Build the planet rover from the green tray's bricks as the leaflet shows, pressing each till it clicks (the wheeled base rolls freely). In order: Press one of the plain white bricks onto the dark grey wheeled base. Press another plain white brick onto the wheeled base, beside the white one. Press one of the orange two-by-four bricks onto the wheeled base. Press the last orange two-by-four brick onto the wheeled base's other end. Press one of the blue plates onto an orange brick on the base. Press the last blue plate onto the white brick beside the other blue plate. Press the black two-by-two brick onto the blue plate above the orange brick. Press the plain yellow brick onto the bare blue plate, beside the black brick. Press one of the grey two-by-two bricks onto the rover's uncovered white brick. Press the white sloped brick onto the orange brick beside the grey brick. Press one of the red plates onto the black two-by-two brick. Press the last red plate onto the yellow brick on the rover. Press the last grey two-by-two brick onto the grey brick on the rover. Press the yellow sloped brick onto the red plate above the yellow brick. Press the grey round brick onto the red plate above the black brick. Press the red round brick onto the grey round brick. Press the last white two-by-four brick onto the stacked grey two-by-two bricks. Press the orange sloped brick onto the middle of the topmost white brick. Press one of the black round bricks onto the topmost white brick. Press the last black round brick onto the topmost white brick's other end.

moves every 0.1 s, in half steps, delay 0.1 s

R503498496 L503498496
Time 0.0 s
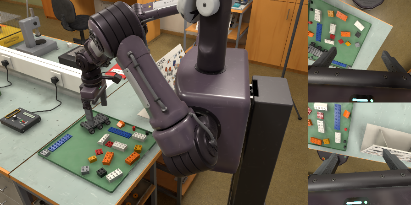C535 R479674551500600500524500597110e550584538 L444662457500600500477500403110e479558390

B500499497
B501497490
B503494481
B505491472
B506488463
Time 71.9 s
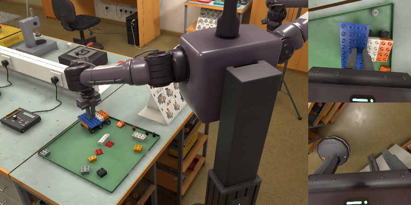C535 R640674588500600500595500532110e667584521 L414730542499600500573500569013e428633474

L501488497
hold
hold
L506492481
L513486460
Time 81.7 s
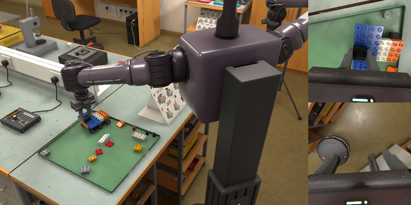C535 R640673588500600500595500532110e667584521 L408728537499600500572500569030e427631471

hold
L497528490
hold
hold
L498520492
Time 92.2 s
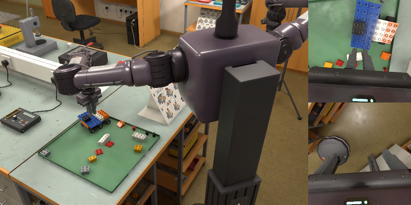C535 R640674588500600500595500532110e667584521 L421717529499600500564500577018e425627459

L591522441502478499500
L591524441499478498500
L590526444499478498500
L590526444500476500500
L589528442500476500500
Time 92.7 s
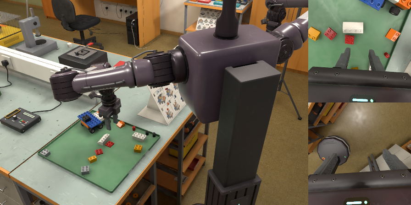C535 R640674588500600500595500532110e667584521 L447724513499600500546500589044e425626449

L588530443499478498500
L583534447501480497500
L574536452502482499500e501516515
L552536466500486500500
L526532482500492500500
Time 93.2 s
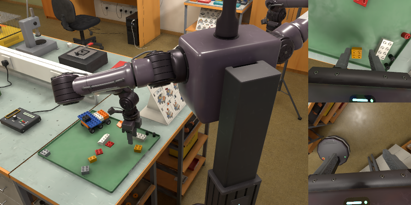C535 R640674588500600500595500532110e667584521 L470733499500600500526500596044e426630449

L512520489
hold
hold
hold
L501514497
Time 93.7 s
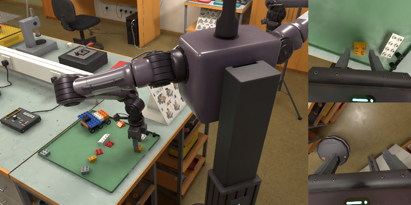C535 R640674588500600500595500532110e667584521 L474737496500600500523500597044e426632451

L502528499
L502530499
L499524498
L498514496
hold
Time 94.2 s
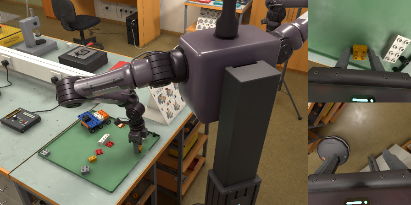C535 R640674588500600500595500532110e667584521 L474744496500600500523500597044e426635453

hold
L501498497500500500460
L500498500500500500460
L500500500500500500460
hold
L499500498500500500460
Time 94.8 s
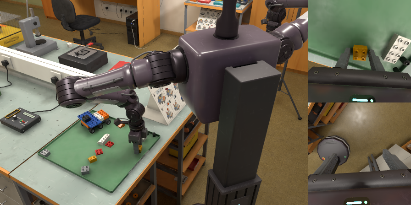C535 R640674588500600500595500532110e667584521 L474744496500600500523500597040e426635453

hold
hold
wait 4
L486484507500494500500
L468468521500486500500
L448460539500476500500
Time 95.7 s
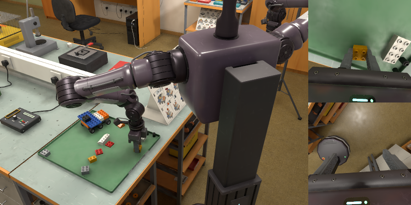C535 R640674588500600500595500532110e667584521 L473742497500600500521500598030e426634452

L430458552500466500500
L422458559500462500500
L418460559500462500500
L418464559500462500500
L421466560500464500500
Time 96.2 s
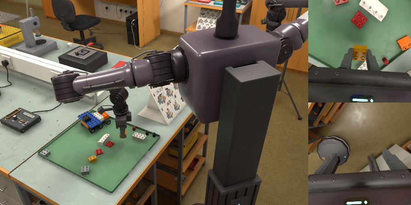C535 R640674588500600500595500532110e667584521 L454731512500600500491500600030e425629452

L421466560500464500500
L419468561501462502500
L419470561501462502500
L421474560500464500500
L422478559500464500500e506498558
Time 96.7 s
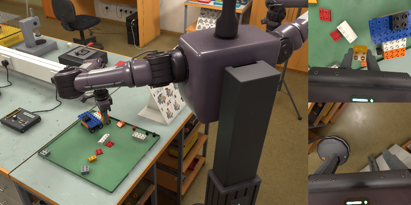C535 R640674588500600500595500532110e667584521 L432722529500600500456500590030e425630459

L425482555501464502500e508500559
L441496542501472502500
L464514526501484502500
L483514511501492502500
L496508500
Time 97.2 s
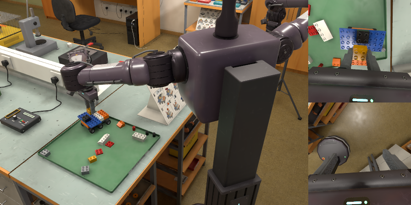C535 R640674588500600500595500532110e667584521 L414721542500600500433500574030e427631473

hold
hold
L501500497
hold
hold
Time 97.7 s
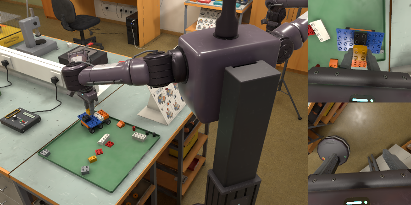C535 R640674588500600500595500532110e667584521 L413722543500600500432500573030e427632473

hold
L504500500
L508502503
L508510503
L504518498
L500520496
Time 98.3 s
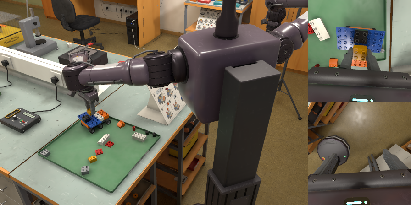C535 R640674588500600500595500532110e667584521 L415723543500600500432500573030e428632474

L498518496
L499514498
L501508497
L501504497
L501504497
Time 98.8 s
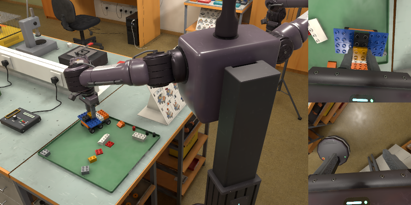C535 R640674588500600500595500532110e667584521 L414728543500600500432500573030e428634475

L501508497
L501510497
L500518496
L499524494
L499520494
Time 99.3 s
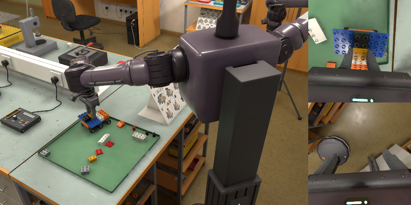C535 R640674588500600500595500532110e667584521 L414729543500600501432499573030e429635475

hold
hold
hold
L499510494
L500500496500500500510
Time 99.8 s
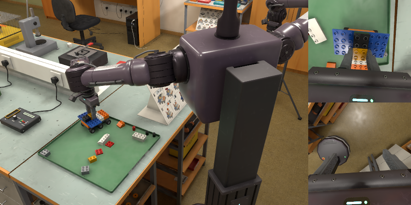C535 R640674588500600500595500532110e667584522 L414729543500600500432500573030e429635476

L501498497500500500509
hold
hold
hold
hold
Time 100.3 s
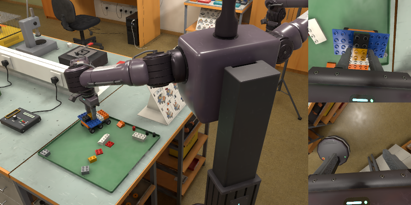C535 R640674588500600500595500532110e667584521 L414729543500600500432500573040e428635475

hold
hold
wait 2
L501476497
L497456495
L487446484500498500500
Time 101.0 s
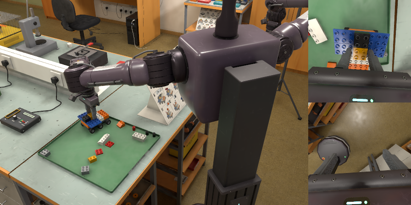C535 R640674588500600500595500532110e667584521 L414726543500600500432499573039e428633474

L474448468500496500497
L454470447500494500500
L439498430500492500500
L432514427500490500500
L432518427500490500500
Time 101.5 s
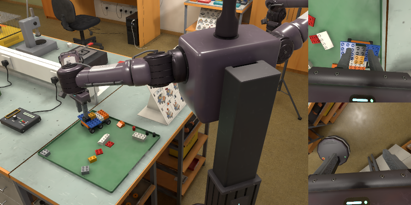C535 R640674588500600500595500532110e667584521 L405718532499600500428499570038e426629464

L434520426500490500500
L435520428500490500500
L435522428500490500500
L435524428500490500500
L435528428500490500500
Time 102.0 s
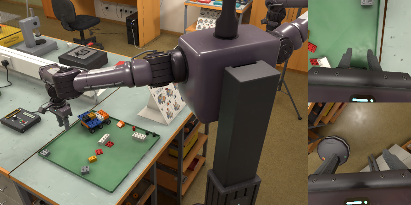C535 R640674588500600500595500532110e667584521 L386724513500600500422500562036e425628456

L436528430501490502500
L442530436501492502500
L450532443500492500500
L466532461
L483528480
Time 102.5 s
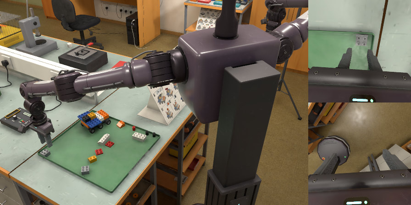C535 R639673588500600500595500532110e667584521 L369733494500600500417500555036e426632458

L495516491
hold
hold
hold
hold
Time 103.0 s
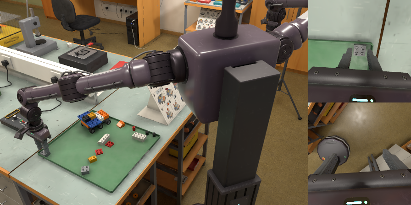C535 R639674588500600500595500532110e667584521 L366737492500600500416500555036e427635461

hold
L503498501
L505498502
hold
hold
hold
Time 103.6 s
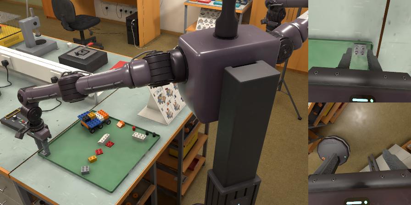C535 R639674588500600500595500532110e667584521 L367737492500600500416500555036e426635461

L503504501
L503508501e504500512
L503514501
L503518501
L504522498
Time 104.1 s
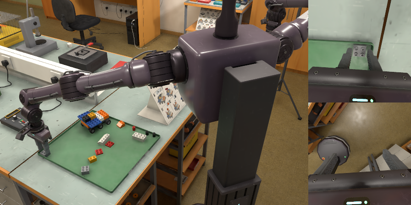C535 R639674588500600500595500532110e667584521 L367740492500600500416500555036e427636463

L503520496
L504512498
hold
hold
L502496499501500502464
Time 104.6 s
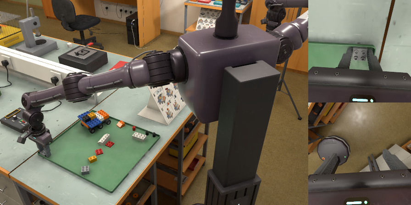C535 R639674588500600500595500532110e667584521 L367744492500600500416500555036e428639466

hold
L504498498
hold
hold
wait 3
L510482506
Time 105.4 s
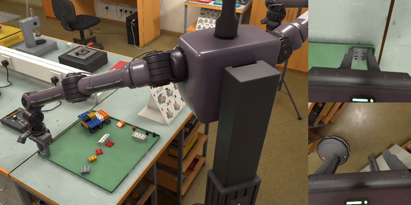C535 R639674588500600500595500532110e667584521 L367744492499600500416499555030e428639465

L519462515
L535450532500504500500
L552448547499508498500
L561448561500508500500
L565454563500508500500
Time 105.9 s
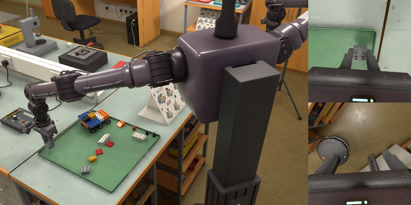C535 R639673588500600500595500532110e667584521 L374734500500600500418500557030e426632457

L566458565500508500500
L567462567499508498500
L567466567499508498500
L567468567502508499500
L568472566500510500500
